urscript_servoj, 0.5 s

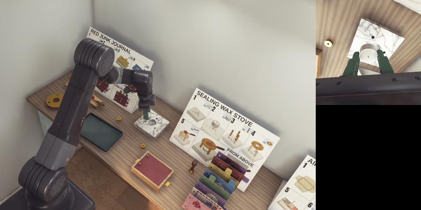R joints -11 51 79 -13 48 80, 637 13 104, 8 -15 -98, 87 50 0, 37. Torso joints 493. Base. Camera -161 -518 1218, 58 35 -73, 62 -77 12
servoj([-0.1971, 0.8873, 1.3798, -0.2264, 0.8319, 1.3929])
rq_move(170)
set_torso([0.493])
set_base([0.000, 0.000, 0.0000])

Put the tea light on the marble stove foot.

servoj([-0.1599, 0.9865, 1.2991, -0.2323, 0.8038, 1.3639])
rq_move(190)
set_base([0.000, 0.000, 0.0001])
